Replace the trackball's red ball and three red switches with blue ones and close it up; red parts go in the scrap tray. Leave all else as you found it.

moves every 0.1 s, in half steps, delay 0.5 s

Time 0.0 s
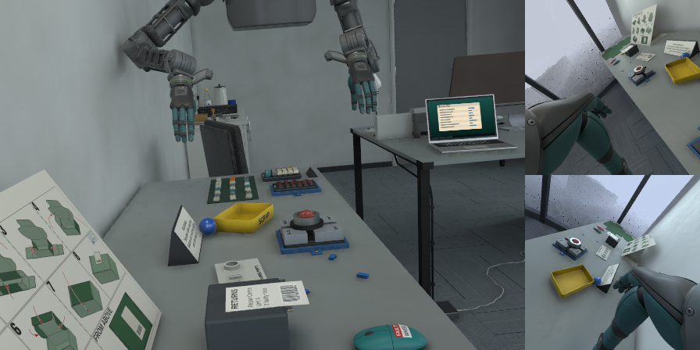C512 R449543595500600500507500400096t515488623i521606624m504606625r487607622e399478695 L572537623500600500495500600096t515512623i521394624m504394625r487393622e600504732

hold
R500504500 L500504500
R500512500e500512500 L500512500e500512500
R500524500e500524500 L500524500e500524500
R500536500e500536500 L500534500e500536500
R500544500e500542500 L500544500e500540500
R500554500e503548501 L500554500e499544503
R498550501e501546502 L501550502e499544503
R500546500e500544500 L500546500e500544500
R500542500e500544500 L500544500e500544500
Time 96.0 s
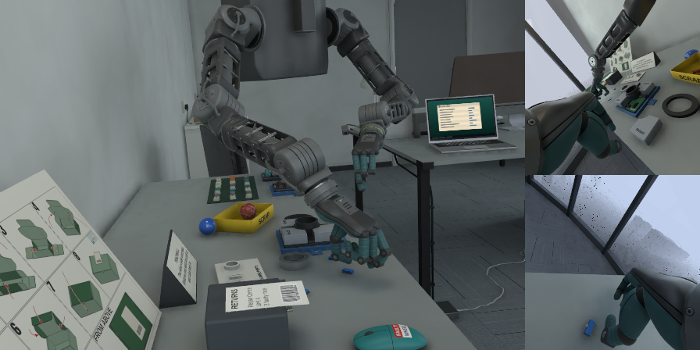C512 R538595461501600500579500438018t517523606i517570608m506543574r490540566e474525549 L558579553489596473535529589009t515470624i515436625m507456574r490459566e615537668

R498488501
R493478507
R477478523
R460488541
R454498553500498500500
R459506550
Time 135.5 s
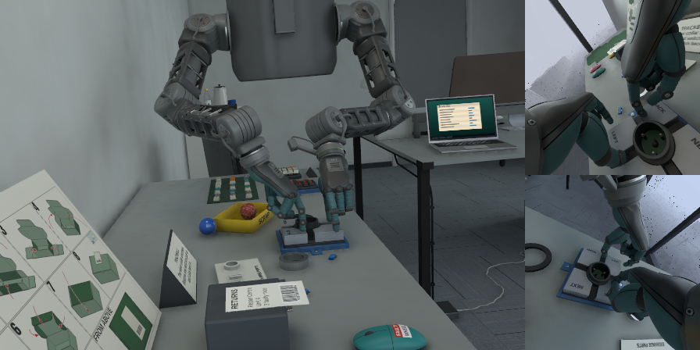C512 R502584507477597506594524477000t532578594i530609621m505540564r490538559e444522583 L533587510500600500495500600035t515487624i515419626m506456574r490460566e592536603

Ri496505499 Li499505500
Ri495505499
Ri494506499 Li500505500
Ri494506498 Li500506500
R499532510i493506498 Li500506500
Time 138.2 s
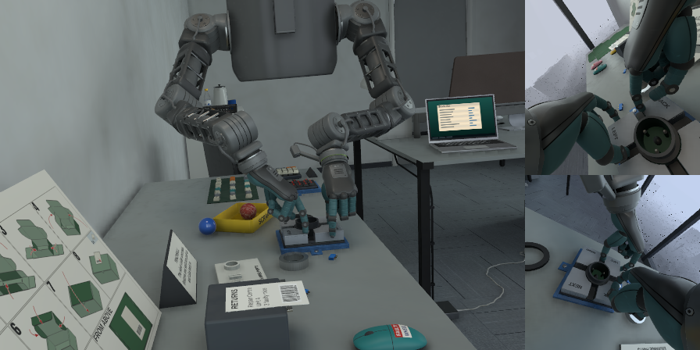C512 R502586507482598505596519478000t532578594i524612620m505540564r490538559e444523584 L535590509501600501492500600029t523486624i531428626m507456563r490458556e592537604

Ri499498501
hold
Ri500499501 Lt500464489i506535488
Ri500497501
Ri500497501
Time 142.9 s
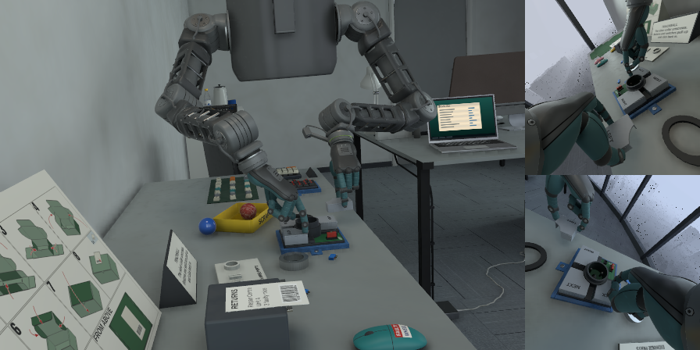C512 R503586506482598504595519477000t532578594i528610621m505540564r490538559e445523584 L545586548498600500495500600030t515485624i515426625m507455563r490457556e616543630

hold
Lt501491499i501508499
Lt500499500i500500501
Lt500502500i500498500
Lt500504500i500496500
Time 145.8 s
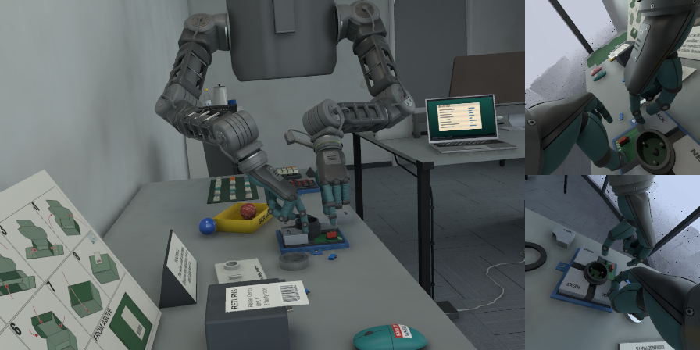C512 R503586506482598504595519477000t532578594i529610621m505540564r490538559e445523584 L531582508499600500495500600039t515490624i515417625m507456574r490460566e591535602

Ri500495502
Ri499496502
hold
L501504504t500495500i500506500
Ri499494502 L501508504
Ri499495501 L501512504
L501514504t500496500i500505500
L501514504i500505500
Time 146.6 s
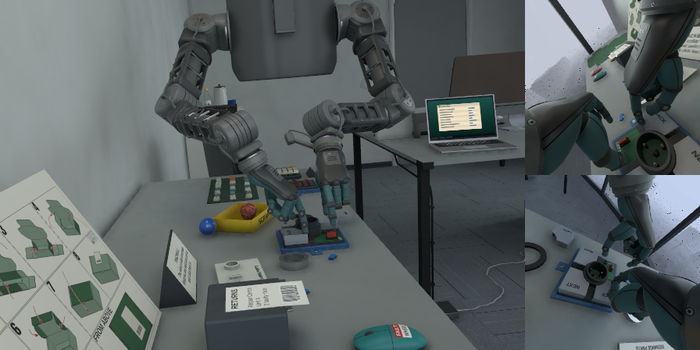C512 R503586506482598504595519477000t532578594i529610622m505540564r490538559e445523584 L531582508499600500495500600039t515490624i515417625m507456574r490460566e591535602

Ri499494502 L501514504t500496500
L502514503t500496500i500504500
L502516503t500496500i500504500
L501516504t500496500i500504500
L498516504t500496500i500504500
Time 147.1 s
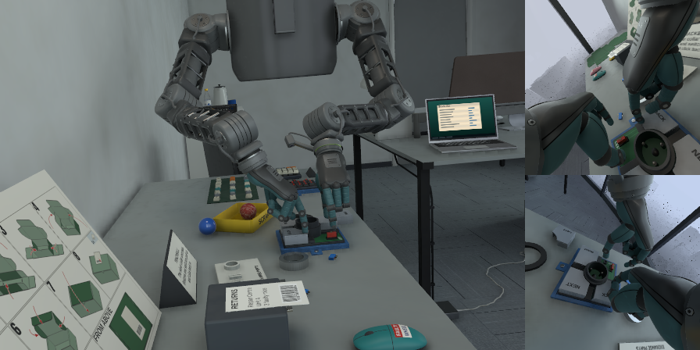C512 R503586506482598504595519477000t532578594i529610621m505540564r490538559e445523584 L532584508499600500495500600031t515485624i515423625m507456574r490460566e591535602

L499514503t500496500i500504500
Ri500494502 L501512504t500496500i500504500
L501510504t500496500i500504500
L501510504t500496500i500504500
L499510503t500496500i500504500
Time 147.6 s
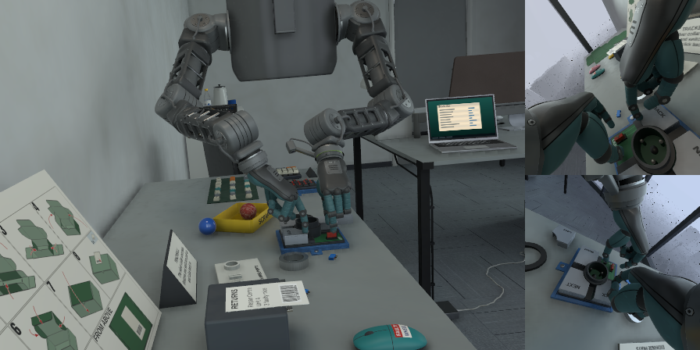C512 R503586506482598504595519477000t532578594i529610621m505540564r490538559e445523584 L532588508500600500495500600022t515480624i515430625m507456574r490460566e590536603

Ri499493503 L501510504t500496500i500504500
Lt500496500i500504500
Lt500496500i500505500
Lt500496500i501505500
Lt500496500i501505500
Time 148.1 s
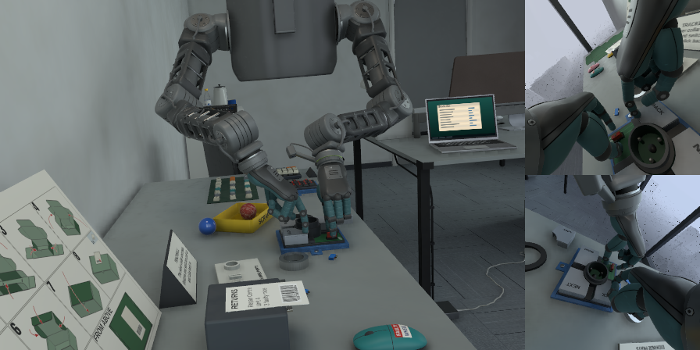C512 R503586506482598504595519477000t532578594i529610621m505540564r490538559e445523584 L532590507499600500495500600013t515474624i515435625m507456574r490460566e590536603

Ri500494503 Lt500496500i501505500
Lt500496500i499500500
L499504506t500496500i500499499
Ri499495502 L499504506502500499500t500496500
Ri499494502 Lt500496500
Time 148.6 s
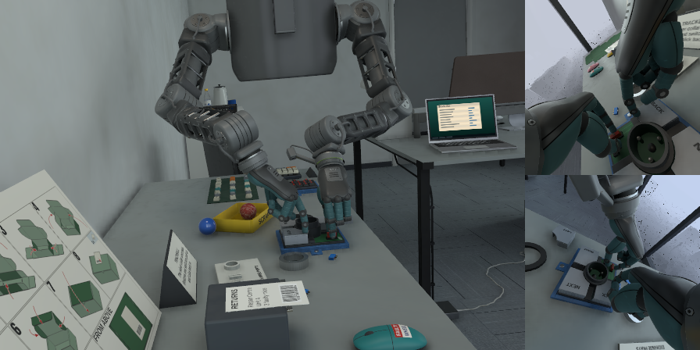C512 R503586506482598504595519477000t532578594i529610621m505540564r490538559e445523584 L532591507499600500495500600004t515468624i516442625m507456574r490460566e589536603

Lt500496500i500499500
L501500504t500497499i500503499
Ri499495502 L501496504t501490496i501510497m500500498r500500498
L501492504t502484493i503516494m500500497r500500497
Ri499495501 L501488504t502483493i503516494m500500497
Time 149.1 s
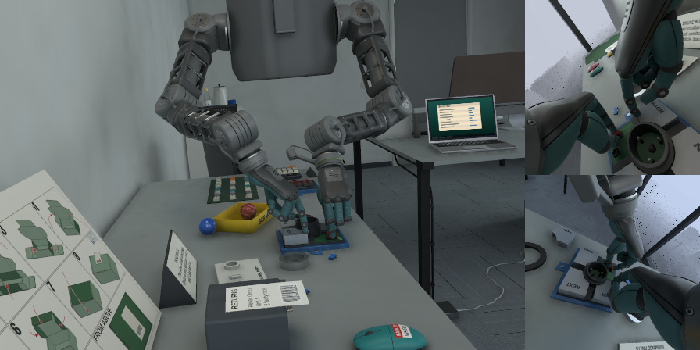C512 R503586506482598504595519477000t532578594i529610622m505540564r490538559e445523584 L532591507500600500495500600000t515463624i516442625m507456574r490460566e589536603

Ri500495501 L499488503i503517493m500500497r500500497
Lt501485494m500500497r500500497
Ri500494502 Lm500500497
Ri499493503 Lm500500497r500500497
Lm500500497
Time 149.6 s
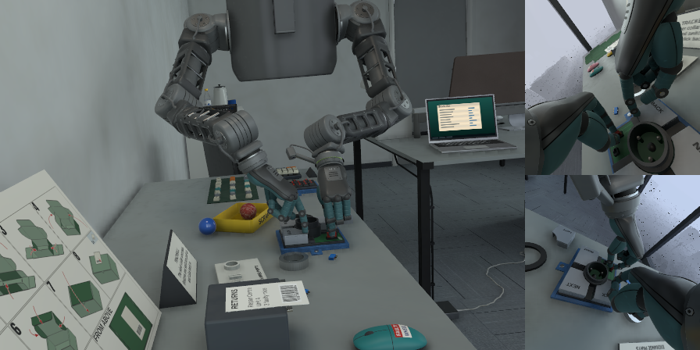C512 R503586506482598504595519477000t532578594i529610622m505540564r490538559e445523584 L532591508500600500495500600000t516459624i517443625m507456572r490460564e589536603

R492520513 L501492504t502487495i502515494m500500497r500499497
R492502513 L501476504t502488496m500500497
R487478516502506511500 L492458510498504501500t502489496i502514495m500500497r500499498
R479450519502518506500i501493503 L479444519497514499500i502513495m500499498r500499499e521496498
R466440525497538499500i501500500 L457450536493530500500e527498504
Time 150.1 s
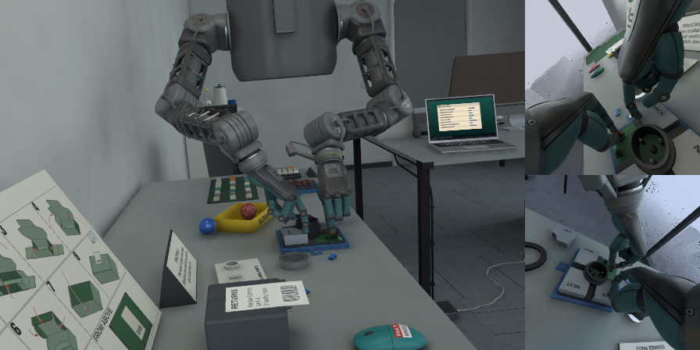C512 R503586506482598504595519477000t532578594i529610621m505540564r490538559e445523584 L532589507500600500495500600000t515459623i517443625m507456567r490460559e590536602

R456452535496558493500i501505498 L436470552491548501500t501489496r500499499
R447472547493570490500 L419492569489558502500i502512495
R444480552492576488500i500503499 L412502574488562503500
R444480550491576489500 L413502571487564506500t502490496i502511496
R447480547489576491500i500501500 L416502569488564508500
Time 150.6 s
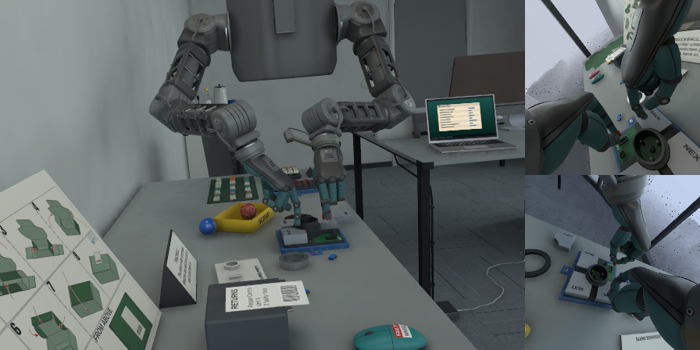C512 R499579509479598507592522469000t532578594i528604624m505540564r490538559e440523585 L529579510500600498502502600000t515460624i516443625m507455563r490458557e592535602

R450480548487574492500 L416500569489564509500
R452482547488570493500 L414502570491564508500
R459484540489558495500 L416502569492564510500e504480473
R470490527492544498500 L416502569493564512500e497474466
R482494517496528501500 L421514562494560513500e487474466
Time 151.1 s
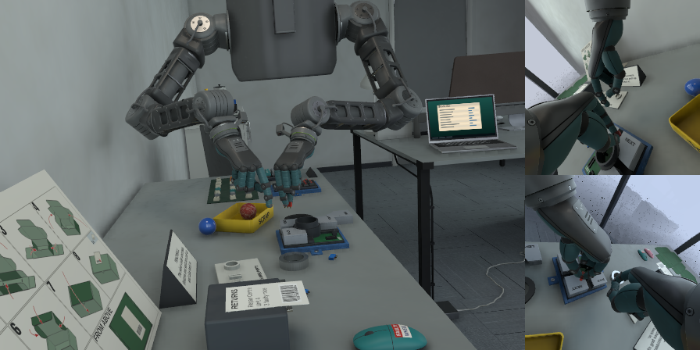C512 R487571521493599508556511418000t532578594i529609622m505540564r490538559e419529603 L508577527493599489552513584000t515460624i516443625m507455563r490457556e598537606

L429536555496554512500
R498500501500502500500 L449558539498538508500
L475568517
L495564503
L501550502
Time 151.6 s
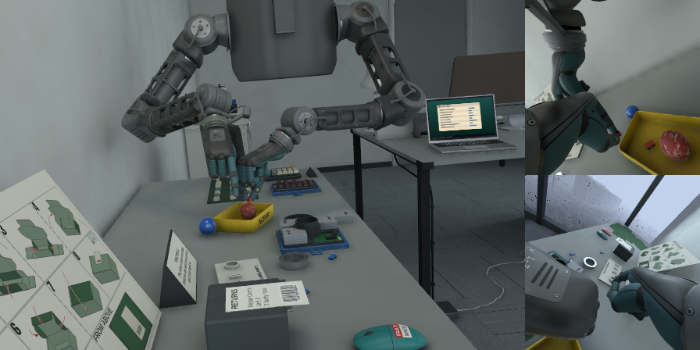C512 R477567531500600500508500400000t532578594i529610622m505540564r490538559e411533619 L486577546478597489587525542000t516460623i516443625m507455563r490457556e599534602

L502528499500500500500
hold
L500502500
L500500500
hold
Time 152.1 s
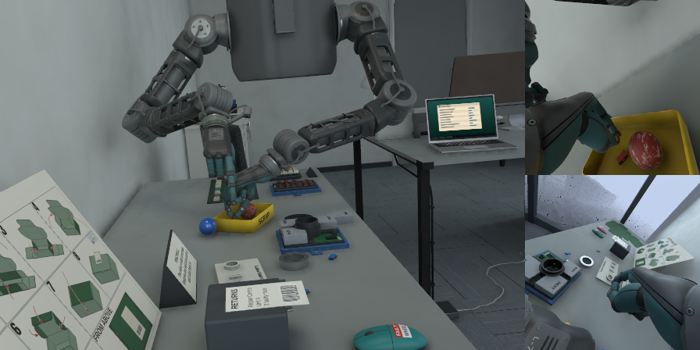C512 R476567532500600500506500400000t532578594i529610622m505540564r490538559e411534620 L477592553471596494593529522000t516460623i516443625m507455563r490457556e592532599

Lt501495499i501506498
Lt499500500i500501500
Lt500502500i500498500
Lt500504500i499496500
Lt500504500i499495500
hold
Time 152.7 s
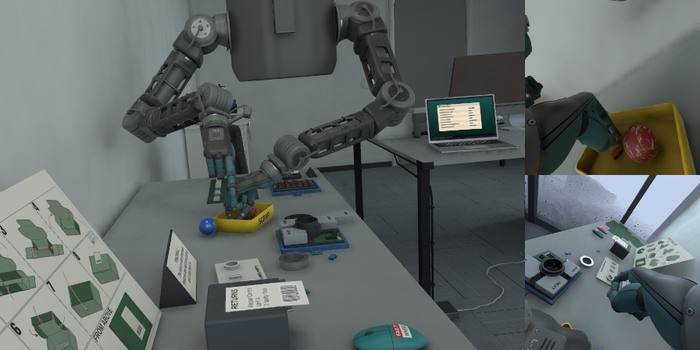C512 R476567532500600500506500400000t532578594i529610622m505540564r490538559e411534620 L477594553471596493593530522000t516460623i516443625m507455563r490457556e591533599

Lt500502500i500499500
Lt500503500m500502503r500501504
Lt500503500i500499500m500502505r500501505
Lt500503500m499501508r500501506
L500492500t500502500r500501505
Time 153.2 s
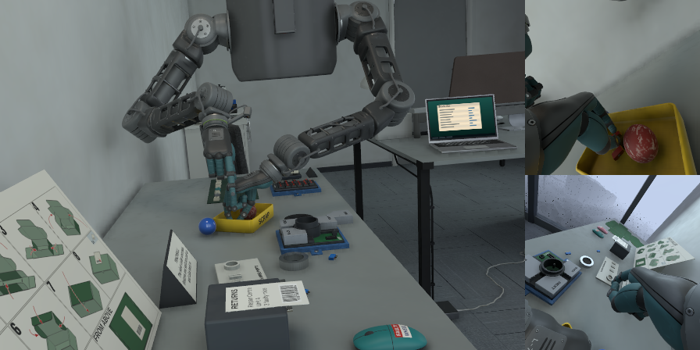C512 R476567532500600500506500400000t532578594i529610622m505540564r490538559e411534620 L477594553471596493593529522001t515464624i516440625m507455563r490457556e591533599

L500478500r500501504
L504456499m500500502r500501503
L510436501500496500500t500501500m500500502
L534434504501486497500m500500502r500500501
L567450510503472493500m500500502r500500501
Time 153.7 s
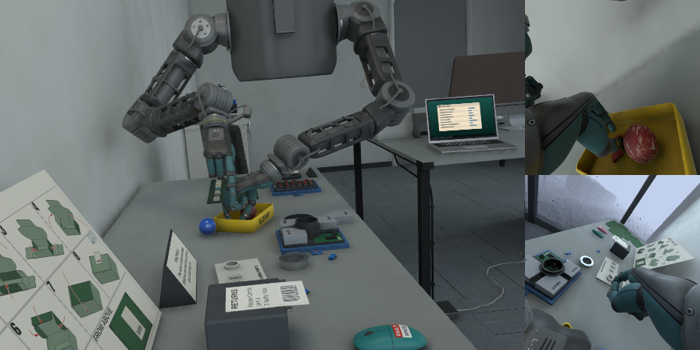C512 R476567532500600500506500400000t532578594i529610622m505540564r490538559e411534620 L477594553471596493593529522005t515468624i516437625m507457568r490459561e591533599

L595470513504462492500
L603482513504460492500
L603486513504458492500
L602486511504458492500
L604488512504458492500
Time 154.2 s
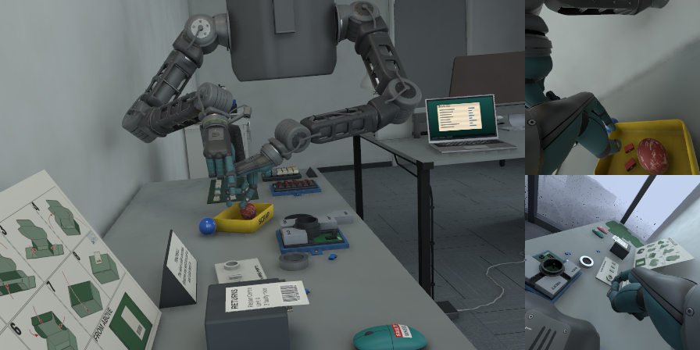C512 R476567531500600500506500400000t532578594i529610622m505540564r490538559e411534620 L480582553472596492592529525007t515469624i516437625m506457573r490460565e597532599

L604488512506458494500
L603488513506458494500
L603488513507460493500
L603488513508460494500
L604488512508458494500e549478544
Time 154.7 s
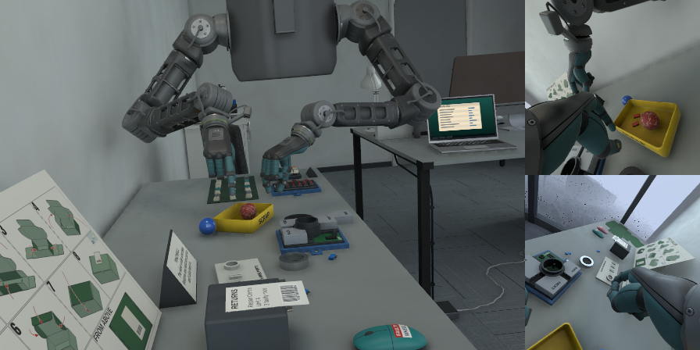C512 R476567532500600500506500400000t532578594i529610622m505540564r490538559e411534620 L506576556482598488579521557008t515469624i516437625m506457574r490460566e615537615

L604488512508458494500
L603486510507458496500
L603486510508458497500
L604488512509458499500
L599488511511460498500
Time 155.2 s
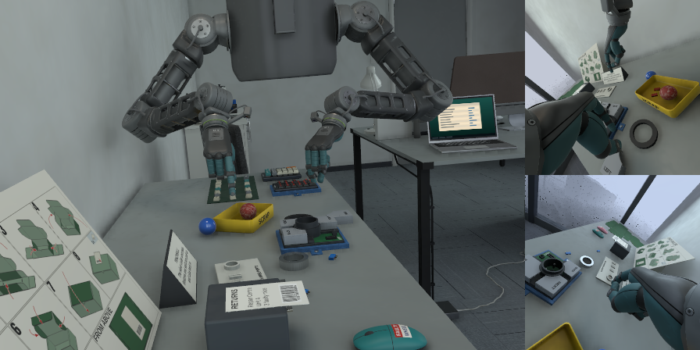C512 R476567532500600500506500400000t532578594i529610622m505540564r490538559e411534620 L534573559492599489554514583008t515469624i516437625m506457574r490460566e629535630

L592488511508464497500
L575490508506470498500e534460518
L558494507506478498500e527466511
L536496503504486499500
hold
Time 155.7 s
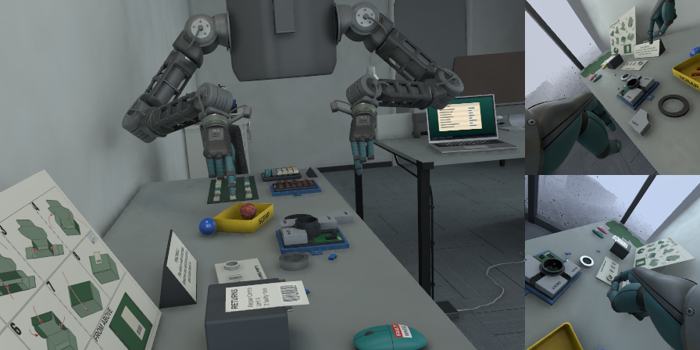C512 R476567532500600500506500400000t532578594i529610622m505540564r490538559e411534620 L561569561498600495519506598008t515469624i516437625m506457574r490460566e642527641

L503500501
L500500500
hold
hold
hold
